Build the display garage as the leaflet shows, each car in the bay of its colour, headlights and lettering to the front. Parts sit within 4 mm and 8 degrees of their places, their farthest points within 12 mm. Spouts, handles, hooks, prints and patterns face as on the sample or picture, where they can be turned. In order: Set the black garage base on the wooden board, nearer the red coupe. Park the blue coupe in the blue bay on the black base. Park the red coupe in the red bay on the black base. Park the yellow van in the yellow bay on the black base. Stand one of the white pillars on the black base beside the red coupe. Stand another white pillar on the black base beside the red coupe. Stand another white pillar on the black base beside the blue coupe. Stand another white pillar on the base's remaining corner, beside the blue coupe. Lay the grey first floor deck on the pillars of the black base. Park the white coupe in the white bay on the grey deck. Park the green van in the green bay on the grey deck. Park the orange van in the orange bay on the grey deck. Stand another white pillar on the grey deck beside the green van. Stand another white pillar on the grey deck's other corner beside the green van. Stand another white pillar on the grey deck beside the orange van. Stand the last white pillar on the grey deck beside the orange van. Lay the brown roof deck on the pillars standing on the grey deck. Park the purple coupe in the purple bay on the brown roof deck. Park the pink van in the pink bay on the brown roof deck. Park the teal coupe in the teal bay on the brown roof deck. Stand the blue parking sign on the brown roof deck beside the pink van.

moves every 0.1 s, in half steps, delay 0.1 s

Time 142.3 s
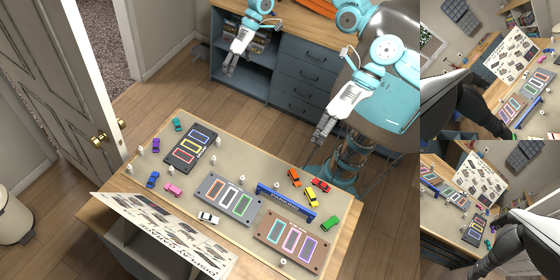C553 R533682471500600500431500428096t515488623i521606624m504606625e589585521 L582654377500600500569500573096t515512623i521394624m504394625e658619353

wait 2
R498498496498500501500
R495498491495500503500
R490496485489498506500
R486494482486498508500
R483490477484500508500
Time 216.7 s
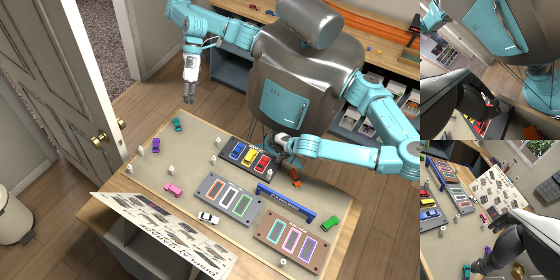C553 R492697453500600500477500403079t515500624i521594625m504594625e476670543 L574739413499600502545502411011t515472624i515436625m506456568e646673365

L500496500t500499500
L500486500m500500502
L494470501m500500502
L485454506e490468503
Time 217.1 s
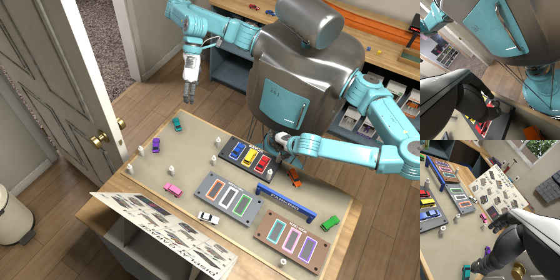C553 R492697453500600500477500403079t515500624i521594625m504594625e476670543 L574737413499600502545502411012t515472624i515435625m507456572e647673365

L465448512e463464504
L441454520499498498500m500501501
L416470529499496498500
L400484538498496501500
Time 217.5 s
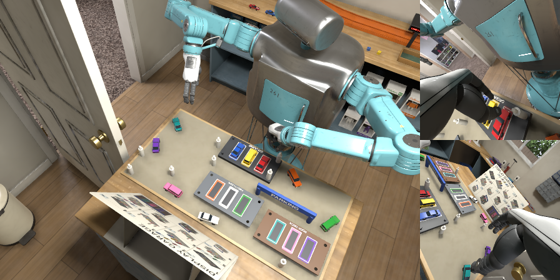C553 R492697453500600500477500403079t515500624i521594625m504594625e476671543 L562727417500600501546501411011t515472624i515435625m507456574e634665366

L395496541498496501500e391484520
L389500539501494502500e391488529
L389504539501494502500
L389512539498496501500
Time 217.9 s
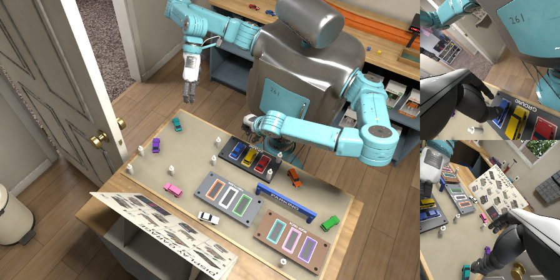C553 R492697453500600500477500403079t515500624i521594625m504594625e476670543 L540726426500600501549501413011t515472624i515435625m507457574e611663372

L393522537498496501500
L403536534499496503500e412526547
L424540527499496503500
L450534518
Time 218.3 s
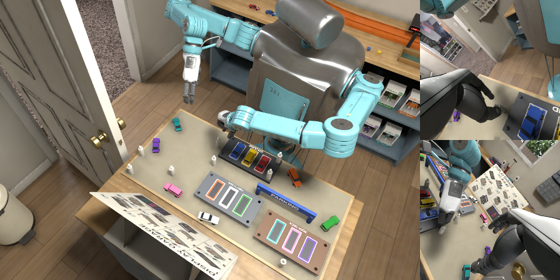C553 R492697453500600500477500403079t515500624i521594625m504594625e476670543 L520732434501600500551500414011t515472624i515435625m507457574e592669381

L472520508
L489510501
hold
hold
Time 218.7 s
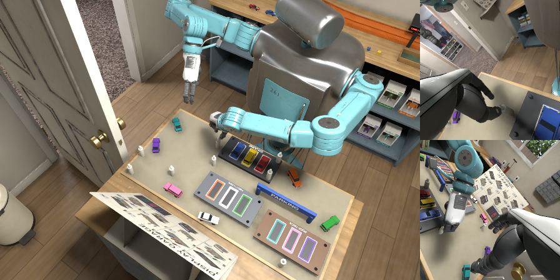C553 R492697453500600500477500403079t515500624i521594625m504594625e476670543 L516735435500600500551500414011t515472624i515435625m507457574e589671384

hold
L500500500
L500502500
L499520498
L499538498
L499540498502498499500
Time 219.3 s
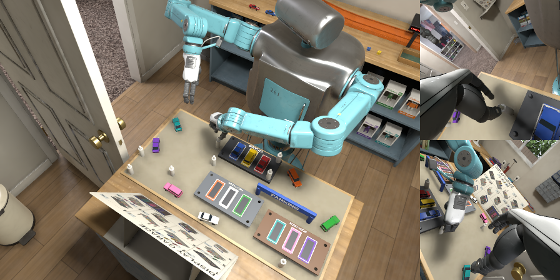C553 R492697453500600500477500403079t515500624i521594625m504594625e476670543 L516738434500600500552500414011t515472624i515435625m507457574e589674383

L501530497
L502516499500500500500
hold
hold
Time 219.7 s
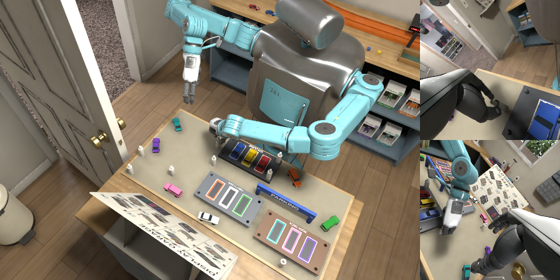C553 R492697453500600500477500403079t515500624i521594625m504594625e476670543 L516743434500600500552500415011t515472624i515435625m507457574e589676383

Lt500497500i500501500
Lt500495500i500503500
hold
Lt500495500i500503500
Lt499495500i500504500
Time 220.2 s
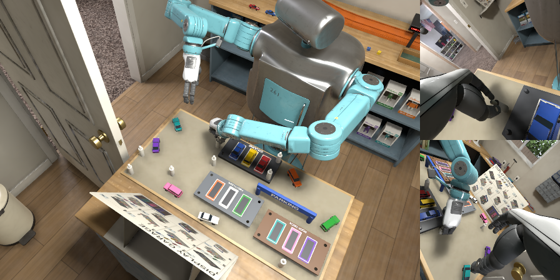C553 R492697453500600500477500403079t515500624i521594625m504594625e476670543 L516743434500600500552500415005t516467624i516438625m507457574e588676383

hold
Lt500501500i501504500
Lt500497499i500502499
Lt501495498i501504498m500500497
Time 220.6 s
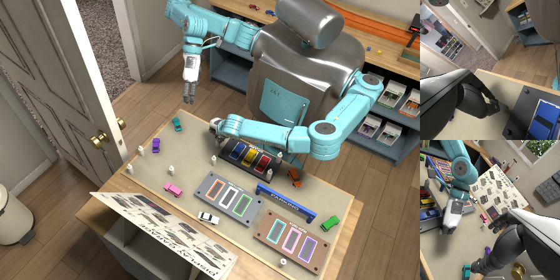C553 R492697453500600500477500403079t515500624i521594625m504594625e476670543 L516743434500600500552500415002t515465625i516440625m507457574e588676383

L500498500
L500494500t500494498i500503499m500500497
L500488500t500496499m500500497
L500484500m500500497e499482503
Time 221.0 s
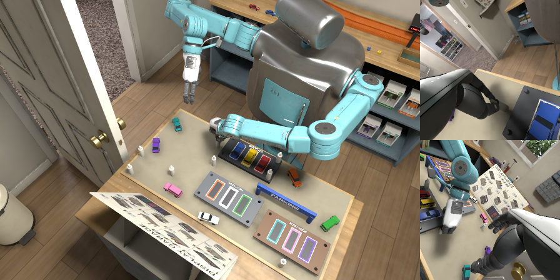C553 R492697453500600500477500403079t515500624i521594625m504594625e476670543 L516742434500600500552500415000t515463624i516442624m507457571e589676383

Lm500500497e499486503
Lm500500497
hold
hold
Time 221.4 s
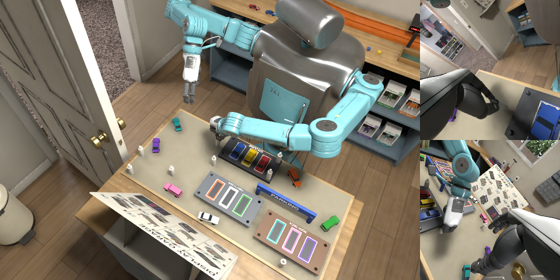C553 R492697453500600500477500403079t515500624i521594625m504594625e476670543 L516740434500600500552500415000t515463624i516442624m507456567e589674383

L514486506500502500500
L533472514501504502500
L556452524504508503500
L573444531505510502500
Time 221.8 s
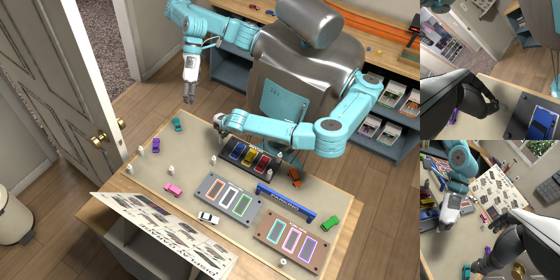C553 R492697453500600500477500403079t515500624i521594625m504594625e476670543 L521736436499600501550501414000t515463624i516442624m507456566e591671382

L564460527503510501500e536464483
L542488519502506499500
L518510508
L505520502502502499500
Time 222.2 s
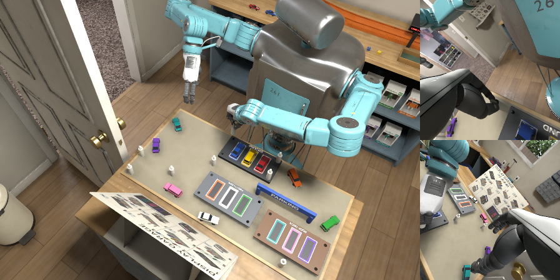C553 R492697453500600500477500403079t515500624i521594625m504594625e476670543 L532730441498600503545503411000t515463624i516442624m507456566e598665378

L502516499
hold
hold
hold
L500510500497500499500
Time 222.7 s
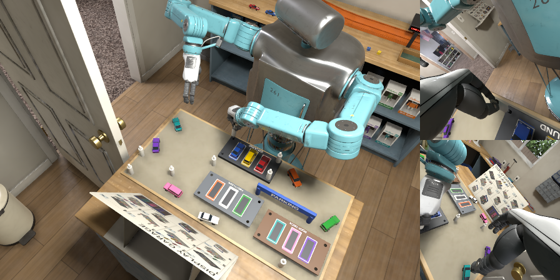C553 R492697453500600500477500403079t515500624i521594625m504594625e476670543 L532733441499600503545504411000t515463624i516442624m507456566e598667378

L499520498496500497500
L499518498
L499512498
L500510500
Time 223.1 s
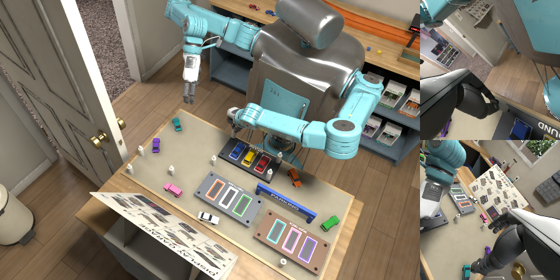C553 R492697453500600500477500403079t515500624i521594625m504594625e476670543 L532735441500600502545502411000t515463624i516442624m507456566e597668378

L500510500
L501512502
L501516502
L500520500
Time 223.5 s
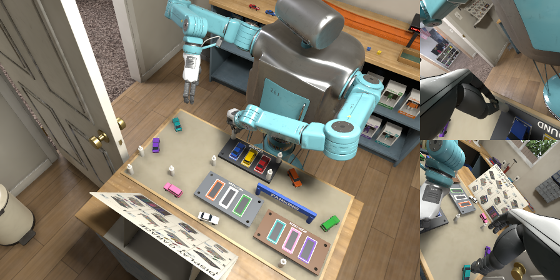C553 R492697453500600500477500403079t515500624i521594625m504594625e476670543 L532737441499600502545502411000t515462624i516442624m507456566e597669378

L500524500
L500524500e493504504
L503524501
L502526499
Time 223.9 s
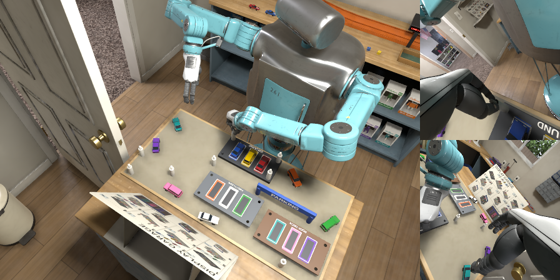C553 R492697453500600500477500403079t515500624i521594625m504594625e476670543 L532739441499600502545502411000t515462624i516442624m507456566e596669378

hold
L502516499
L502506499
L502504499
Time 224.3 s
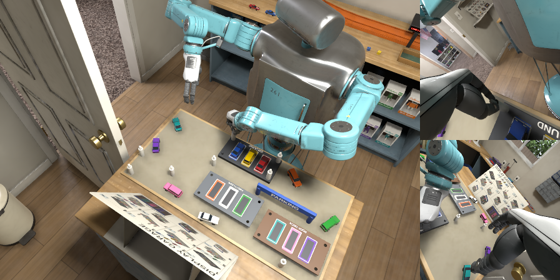C553 R492697453500600500477500403079t515500624i521594625m504594625e476670543 L532739441499600502545502411000t515463624i516443624m507456566e596669378

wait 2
Lt500498500i500501500
L500504500t500501500i500501500
Li500499500
Lt500502500i500498500
Lt500503500i500497500
Lt500504500i500496500
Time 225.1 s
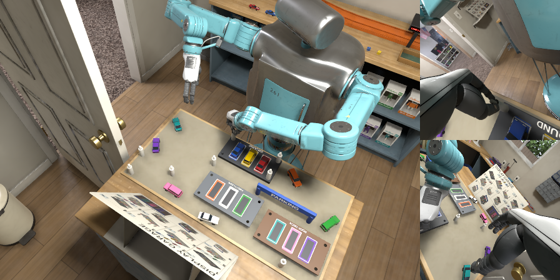C553 R492697453500600500477500403079t515500624i521594625m504594625e476670543 L532739441500600502545502411000t515464623i516441624m507456566e596669378

Lt500504500
L502498499t500504500
L502488499t500504501i499501500
L498474496
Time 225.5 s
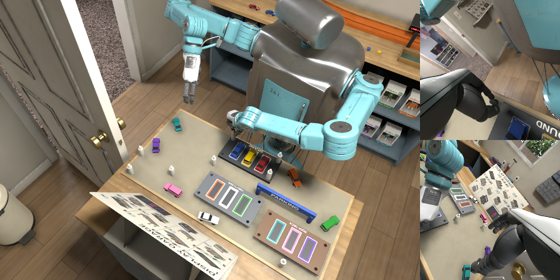C553 R492697453500600500477500403079t515500624i521594625m504594625e476670543 L532738441500600502545502411006t515468623i516438624m507456566e596669378

L493460490500498500500t500503501i499499501m500501503
L480460475i500498501m500500505
L464470454500496500500e500500500
L451486433499494498500i500499500m499499504e492514502
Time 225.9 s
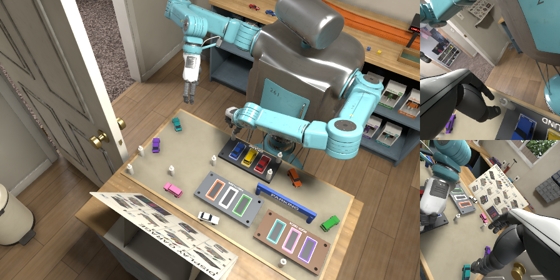C553 R492697453500600500477500403079t515500624i521594625m504594625e476670543 L528731435500600502546502411009t515470624i515436625m507457570e597667378

L439496419497494499500e485522506
L437506416497494499500m500500502e478530510
L441516423498494501500m500500502e475530513
L454522439498494501500
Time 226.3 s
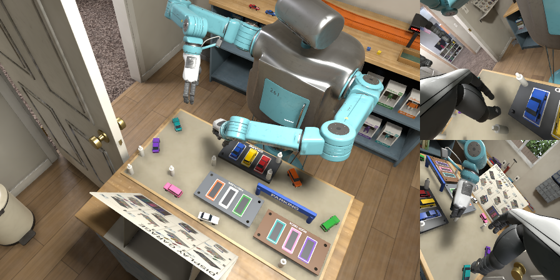C553 R492697453500600500477500403079t515500624i521594625m504594625e476670543 L517731421500600501550500413010t515471624i515436625m506457573e594671379

L468522458
L483516477
L494508492498498501500
hold
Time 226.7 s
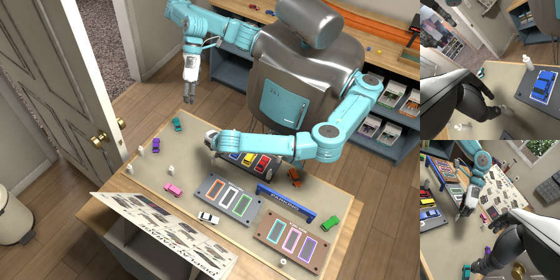C553 R492697453500600500477500403079t515500624i521594625m504594625e476670543 L511735413500600500552500414010t515471624i515436625m506457574e590677382

L500500500
hold
L499504498
L501522497
L501538497
